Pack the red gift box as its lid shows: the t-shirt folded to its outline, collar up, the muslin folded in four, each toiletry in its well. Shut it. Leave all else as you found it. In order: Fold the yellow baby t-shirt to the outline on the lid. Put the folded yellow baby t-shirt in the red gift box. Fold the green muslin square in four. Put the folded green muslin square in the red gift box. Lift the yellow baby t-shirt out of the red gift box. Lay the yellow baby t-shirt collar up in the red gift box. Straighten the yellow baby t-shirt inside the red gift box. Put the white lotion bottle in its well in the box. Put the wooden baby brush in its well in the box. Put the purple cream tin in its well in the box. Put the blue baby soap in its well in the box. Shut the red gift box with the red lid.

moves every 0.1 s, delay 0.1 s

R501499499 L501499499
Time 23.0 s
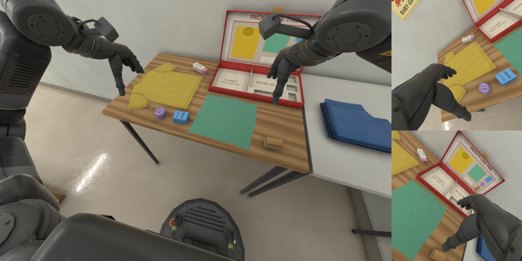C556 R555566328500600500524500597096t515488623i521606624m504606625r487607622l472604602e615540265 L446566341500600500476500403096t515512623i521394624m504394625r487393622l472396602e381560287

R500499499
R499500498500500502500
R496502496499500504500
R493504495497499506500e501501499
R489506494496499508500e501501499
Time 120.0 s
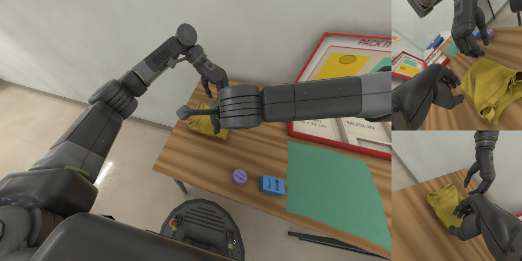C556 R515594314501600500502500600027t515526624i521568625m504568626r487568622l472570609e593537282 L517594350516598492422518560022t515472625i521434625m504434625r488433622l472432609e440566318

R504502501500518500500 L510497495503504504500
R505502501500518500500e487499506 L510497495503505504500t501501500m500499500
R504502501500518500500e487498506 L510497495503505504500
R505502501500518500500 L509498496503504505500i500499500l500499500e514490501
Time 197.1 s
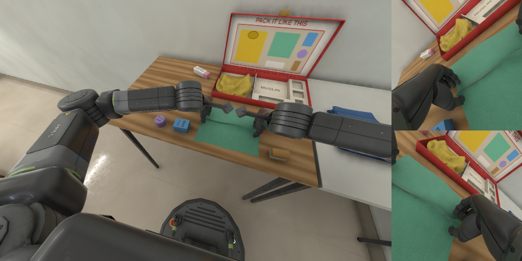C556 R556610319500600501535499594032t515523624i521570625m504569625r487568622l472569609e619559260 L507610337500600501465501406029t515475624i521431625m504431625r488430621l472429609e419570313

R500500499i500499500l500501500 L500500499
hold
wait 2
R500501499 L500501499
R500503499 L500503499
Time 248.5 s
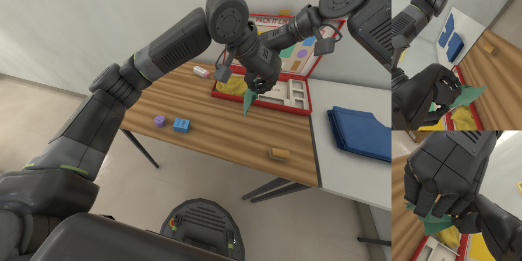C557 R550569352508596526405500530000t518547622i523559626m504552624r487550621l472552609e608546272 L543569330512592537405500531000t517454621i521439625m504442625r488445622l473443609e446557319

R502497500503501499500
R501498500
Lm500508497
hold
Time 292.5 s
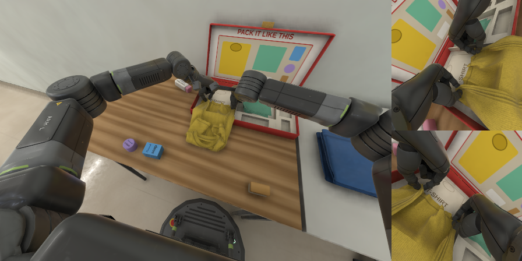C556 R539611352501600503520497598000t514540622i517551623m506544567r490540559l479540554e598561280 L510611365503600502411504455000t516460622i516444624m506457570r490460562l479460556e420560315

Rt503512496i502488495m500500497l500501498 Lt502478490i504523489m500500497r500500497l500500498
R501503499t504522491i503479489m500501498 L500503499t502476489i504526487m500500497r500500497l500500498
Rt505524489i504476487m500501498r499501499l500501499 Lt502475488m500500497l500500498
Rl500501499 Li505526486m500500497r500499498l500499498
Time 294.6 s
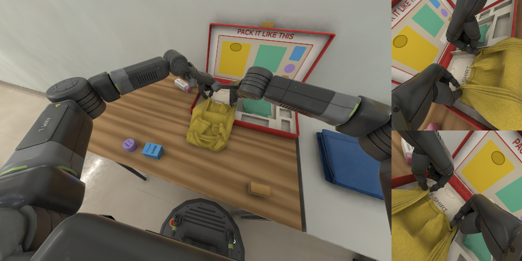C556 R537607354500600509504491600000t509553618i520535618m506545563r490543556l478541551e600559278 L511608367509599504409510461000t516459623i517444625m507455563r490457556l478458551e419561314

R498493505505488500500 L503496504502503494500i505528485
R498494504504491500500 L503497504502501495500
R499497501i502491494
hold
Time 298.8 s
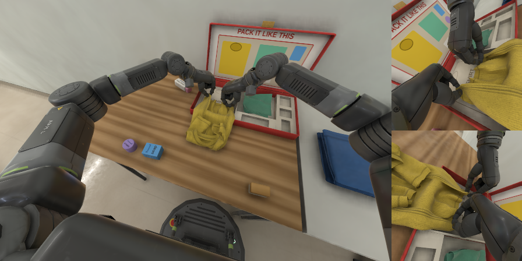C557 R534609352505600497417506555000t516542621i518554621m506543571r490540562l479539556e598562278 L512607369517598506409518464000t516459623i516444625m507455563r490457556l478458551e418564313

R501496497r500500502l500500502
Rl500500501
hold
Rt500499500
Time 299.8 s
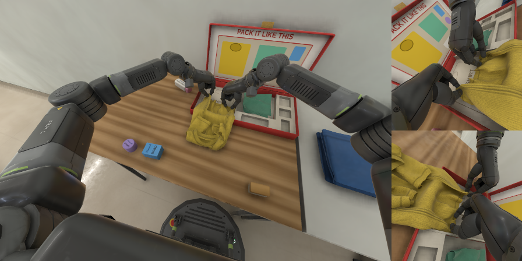C556 R534610351503600498417503556002t516535623i516559624m506543574r490540565l479539559e599562278 L512607369517598506409518464000t516459623i516444625m507455563r490457556l478458551e418564313

R500505499m500500497r500500497l501501497
R499505499t502516493i503485493m500500497r500500497l501500497
R499504499t501513495i502488495m500500497
Rt501509497i502491497m500500497r500500497l500500498
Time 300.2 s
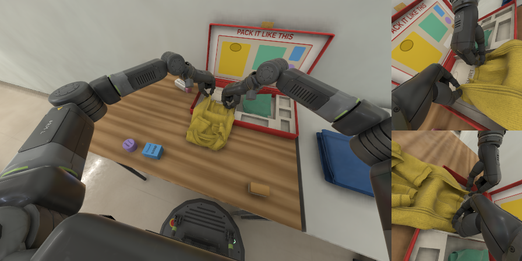C556 R534611352502600499417502556000t516543621i517552622m507543570r491540561l480539555e600564278 L512607369517598506409518464000t516459623i516444625m507455563r490457556l478458551e418564313

Rt501505499i501494499m500500497l500500498
R499503499t500502500i500497500m500500497r499500497l500500498
Rt500501500i500498499r499500499l500500499
R499502499t500498501i500501500m500500502r500500502l500500501
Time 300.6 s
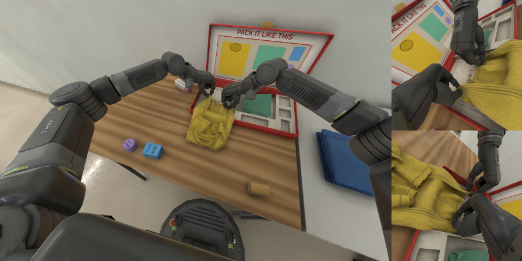C556 R534611352502600499417502556000t515542622i517553624m507543566r490540559l479539553e600564278 L512607369517598506409518464000t516459623i516444625m507455563r490457556l478458551e418564314

Rt500495502i499504501m500498504r500501505l500500504
Rt500493502i499505502m500500507r500500505l500500507
R500502499t500495502m499501506r500500505
Rt501503500i501496499m500501503r500500502l500500502
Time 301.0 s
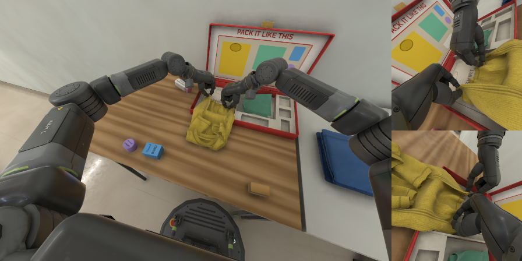C556 R534611352502600499417502556000t515540622i516557625m507542571r490540563l479539558e599564278 L512607369517598506409518464000t516459623i516444625m507455563r490457556l478458551e418564313

R500502499t501509497i502489496m500500498r500501498l501500497
Rt501511496i502488495r500500497l501500497
Rt501511496i501490496m500500497r500500497
R499501498m500500497r500500497l501501498
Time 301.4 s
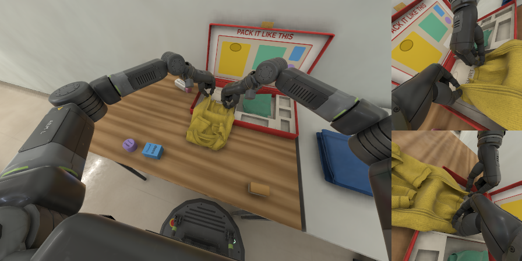C556 R534611352502600499417502556000t515542622i517552623m507543571r490540562l479539557e599564278 L512607369517598506408518464000t516459623i516444625m507455563r490457556l478458551e418564313

Rt502516493i503484493m500500497l500500498
R499501499t503518492i504483492m500500497r500500497l500500498
Rt503522490i504479489m500500497r500500497l500500498
Rt504523489i505478488m500500497l500501498
Rt504523489m500500497r500501498l500501498
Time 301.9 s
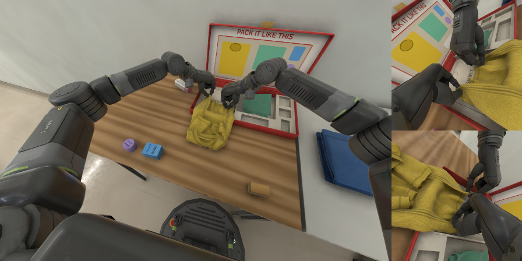C556 R533611352502600499417502556000t515543622i517552623m507543567r491540559l479539554e599564278 L512607369517598506409518464000t516459623i516444625m507455563r490457556l478458551e418564313

R499502499t504523489
Ri505477488m500501498r499501499l500501499
Rr499501499l500501499
Rt505523488
Rt505524488m500501499r500502499l500501499
hold
R499501499
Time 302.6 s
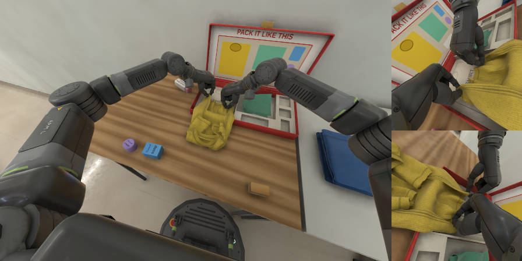C556 R533611352502600499417502556000t514544622i517552624m507545563r490543556l478542551e599564278 L512607369517598506409518464000t516459623i516444625m507455563r490457556l478458551e418564313

Ri505476487
hold
R500500499
R500498500500501501500
R500497500 L500498500
R500496500501502501500 L500498500501500499500
R500495500 L500498500
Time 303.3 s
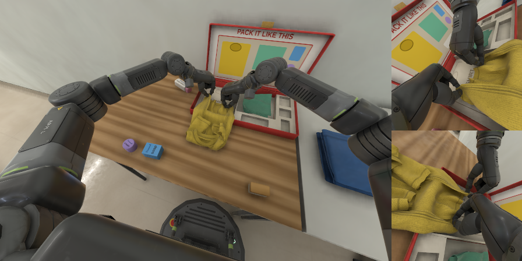C556 R533611352501600499418501557000t514544622i517552624m507545563r490543556l478542551e599564278 L512607369517598506409518464000t516459623i516444625m507455563r490457556l478458551e418564313

R500494500501502501500 L500499500
R500494501501503502500 L500499501501501499500
R500494503502504503500 L501499500501501498500
R500495504503504504500 L501498500501501498500
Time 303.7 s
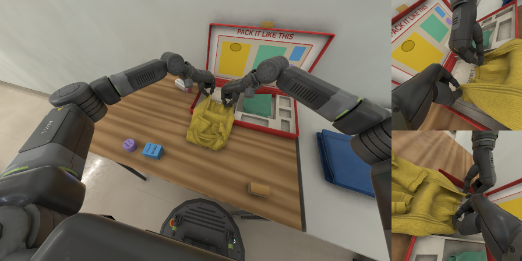C556 R533609353499600501420499560000t514544622i517552624m507545563r490543556l478542551e600564278 L512607370519598507409520465000t516459623i516444625m507455563r490457556l478458551e418565313

R500496503503504504500t501499503i499501502m499498512r500497510l501497509
L500499500501500499500
Rt501501502i500498501
R500499499t502510496i502489496m500501502r500500502l500500501
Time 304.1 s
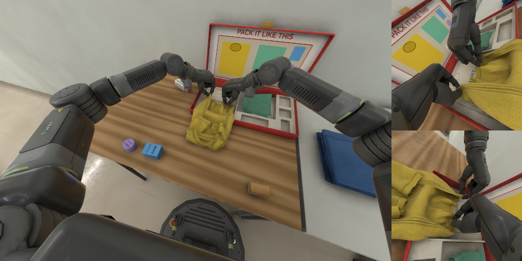C556 R532608354495600504423494563000t514542625i516554626m506543573r490540565l479539559e601565277 L512607370521598508409522466000t516459623i516444625m507455563r490457556l478458551e417565313

Rt503522490i504477490m500500497r500501498l500500498
Rt505532483i507468482r500500497l501500497
Ri506469483r500500498
R500497499500503500500t505525488i504475487
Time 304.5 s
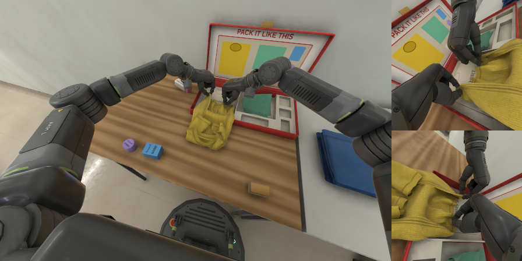C556 R533608354495600504423494563000t512544624i517551625m506543571r490540563l479539557e601565277 L512607370521597508409522466000t516459623i516444625m507455563r490457556l478458551e417565313

R501495499499507499500t505511496i502488495m500500502r500500502l500500501
R501494499498510498500t504494501i499504500m500500503l500500502
R501493498498512498500t503496501i499502500r500500502
R501492499499513498500t502492500i498507500r500500502l500500502
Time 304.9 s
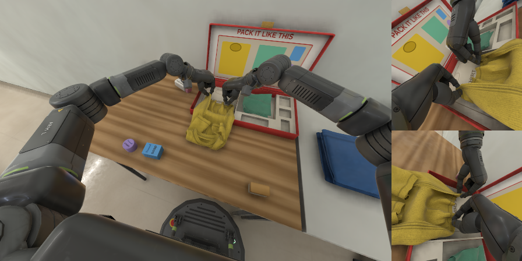C556 R533606354497600502430496571000t513541624i517553625m506543573r490540565l479539558e601563277 L512607370521597508409522466000t516459623i516444625m507455563r490457556l478458551e417566313

R501492499498513498500t502498500i500502500
R501494498498514499500t501493500i499506500
R501495497499514499500t500498500i500502500
R503497496501515500500t500493500i499507500
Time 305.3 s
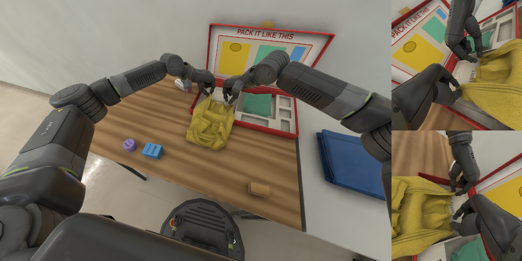C556 R533604354499600500445499583000t515536624i516558625m506543574r490540566l479539560e601560277 L512607370521597508409522466000t516459623i516444625m507455563r490457556l478458551e417565313

R503497495501515500500t500499500i500502500
R502498494501515500500t500494500i499506500e502495499
R502497495501515500500t500499500i500502500e501494500
R502498495501515501500t500495500i499506500
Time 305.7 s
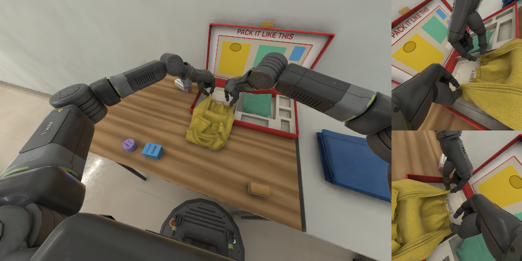C556 R534603353500600502464498593007t515531624i516562625m506543574r490540566l479539560e602558277 L512607370521597508409522466000t516459623i516444625m507455563r490457556l478458551e417566313

R502498496501515501500t500499500i499502500
R502498496501514500500t500495500i499505500
R501498496500513500500t500498500i500501500
R501498496500512500500t500496500i500504500
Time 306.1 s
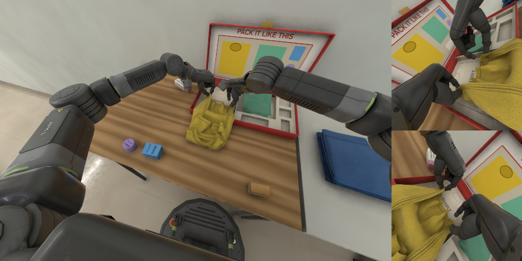C556 R535603351500600503484497599012t515528624i515566625m506543574r490540566l479539560e602557277 L512607370521597508409522466000t516459623i516444625m507455563r490457556l478458551e417565313

R501498496500510500500
R501502497501507500500
R501507498
R500510499500500500500
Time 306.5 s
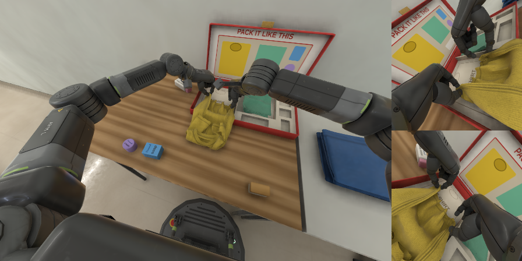C556 R536603350500600504496496600016t515525624i515569625m506543574r490540566l479539560e601557277 L512607370521597508409522466000t516459623i516444625m507455563r490457556l478458551e417565313

R500510499
R500509499
R500508499
R500507499
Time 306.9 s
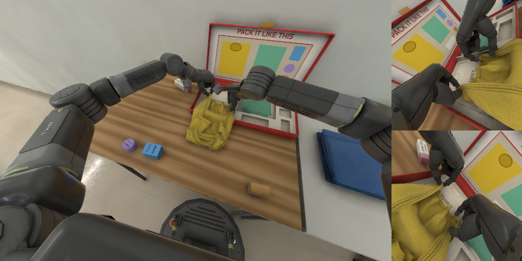C557 R535608350500600504496496600016t515525624i515569625m506543574r490540566l479539560e601560277 L512607370521597508409522466000t516459623i516444625m507455563r490457556l478458551e417565313

R500506499
R501503499
hold
hold
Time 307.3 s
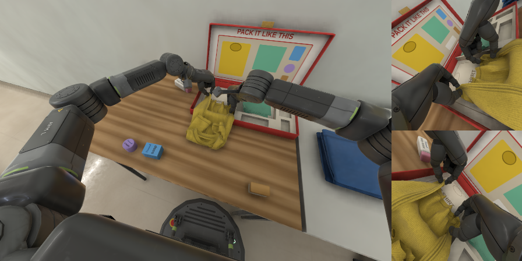C556 R536610350500600504496496600017t515525624i515569625m506543574r490540566l479539560e601561277 L512607370521597508409522466000t516459623i516444625m507455563r490457556l478458551e417565313

R500499499t500499500
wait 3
R500500500
R499501500e498498502
R499501500t501500500
hold
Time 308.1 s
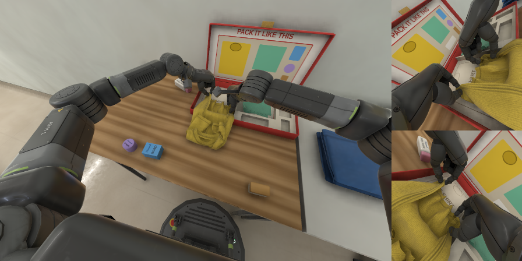C557 R535610351500600504496496600018t514524624i515569625m506543574r490540566l479539560e601561277 L512606370521597508409522466000t516459623i516444625m507455563r490457556l478458551e417565313

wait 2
R501502498
R502504498
R502503497500501500500t502501500
R501503498
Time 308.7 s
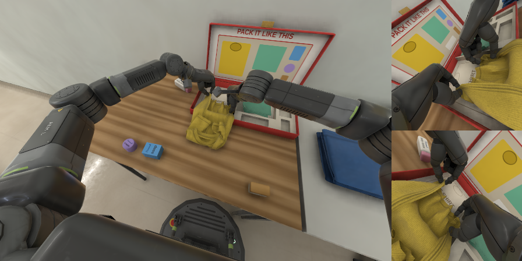C556 R536610351500600504496496600017t515524624i515569625m506543574r490540566l479539560e601561277 L512606370521597508409522466000t516459623i516444625m507455563r490457556l478458551e417565313

hold
Rt501501501i500499500
Rt500505499i500495499
Rt501512497i502488497m500500497r500500497l500500498
Rt501519495i502482495l501500497
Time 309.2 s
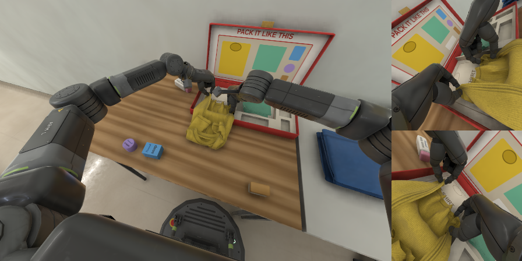C556 R536610351500600503497497600016t515525624i515568625m506543574r490540566l479539560e601561278 L512606370521597508409522466000t516459623i516444625m507455563r490457556l478458551e417566313

Rm500500497r500500497
Rt501512497i501490497m500500497r500500497l501501497
Rt500505499i500497499m500500497r500500497
R501501499t500501501i500500501m500500497r500500497l500500498
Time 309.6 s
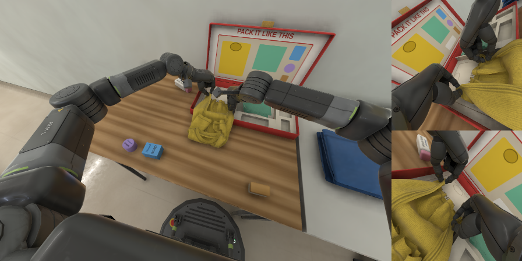C557 R536611350500600503497497600000t516539621i517553622m506543570r490540563l479539556e601561277 L512606370521597508409522466000t516459623i516444625m507455563r490457556l478458551e417565313

R501502499t500498501i500502501m500500497r500500497l500500498
Rt500497502i500503502m500500497l500500498
R501503499t499496502i499503502r500501498
Rt499495502i499503502m500501500r499502500l500501500
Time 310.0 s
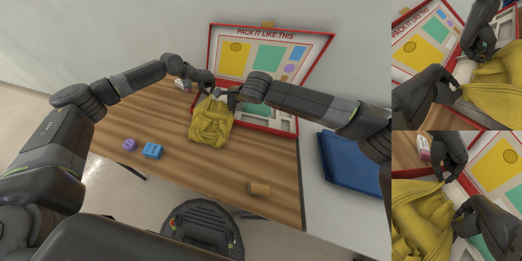C556 R536611351500600504497496600000t516539622i517556623m506543566r490540559l479540553e601561277 L512606370521597508409522466000t516459623i516444625m507455563r490457556l478458551e417565313

Rm500501501
Ri499503500m500500502r500500501l500500501
Rt499493502i499505501m500498504r500498503l500500502
Rt499491502i499507501m500498505r500497504l501497504
R501503498t499490502r500500506l500499505
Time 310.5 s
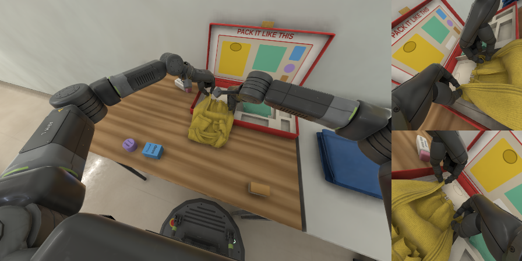C556 R536611351500600504497496600000t516538623i516561625m506542570r490539562l479540555e601561277 L512606370521597508409522466000t516459623i516444625m507455563r490457556l478458551e418565313

Rt499489502i499505500m500500502
Rt499488502i499504500m500501502l500500502
Rt499487502i499504500
Rt500491502i500501500m500501502
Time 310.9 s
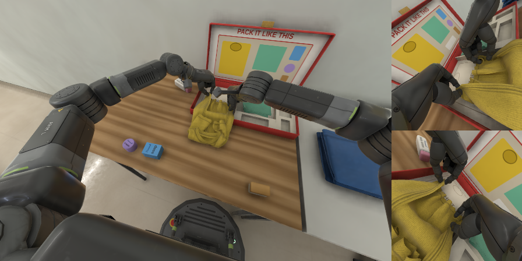C557 R536611351500600504497496600006t515533623i515565625m506543573r490540566l479539559e601561277 L512606370521597508409522466000t516459623i516444625m507455563r490457556l478458551e417565313

Rt500499501i501497500
Rt501509498i502488497m500500498r500500498l500501498
R500503497t502517495i503480494m500500497r500500497l501500497
Rt502521492i503478491m500500497l501501497
